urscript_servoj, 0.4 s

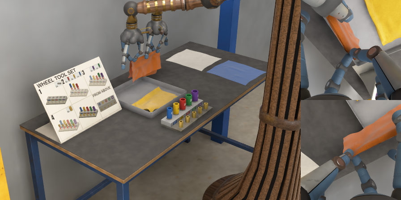R joints 19 61 -86 78 61 -88 50, 717 -3 200, -1 0 -100, 99 15 -1, 0, tips 0 -4 181, 116 0 177, 0 14 182, -116 0 177. L joints -48 66 95 84 -66 -83 -22, 735 190 202, 0 0 -100, -96 -28 0, 0, tips 0 10 177, 116 0 177, 0 -8 177, -116 0 177. Torso joints 600. Base. Camera -778 1902 1166, 56 -69 -47, -78 -63 0
servoj([0.3382, 1.0678, -1.5040, 1.3618, 1.0634, -1.5319, 0.8640]) # right
rq_move(255) # right
set_thumb([0.000, -0.004, 0.181]) # right
set_index([0.116, 0.000, 0.177]) # right
set_middle([0.000, 0.014, 0.182]) # right
set_ring([-0.116, 0.000, 0.177]) # right
servoj([-0.8351, 1.1498, 1.6500, 1.4668, -1.1486, -1.4526, -0.3924]) # left
rq_move(255) # left
set_thumb([0.000, 0.010, 0.177]) # left
set_index([0.116, 0.000, 0.177]) # left
set_middle([0.000, -0.008, 0.177]) # left
set_ring([-0.116, 0.000, 0.177]) # left
set_torso([0.600])
set_base([0.000, 0.000, 0.0000])

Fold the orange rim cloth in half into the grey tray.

servoj([0.2115, 1.0865, -1.4644, 1.2190, 1.0732, -1.5016, 0.8154]) # right
set_thumb([0.000, 0.026, 0.161]) # right
set_middle([0.000, -0.029, 0.150]) # right
set_ring([-0.116, 0.000, 0.176]) # right
servoj([-0.7414, 1.1531, 1.6446, 1.4225, -1.1590, -1.4451, -0.3932]) # left
set_thumb([0.000, -0.011, 0.163]) # left
set_middle([0.000, 0.022, 0.153]) # left
set_base([0.000, 0.000, -0.0001])
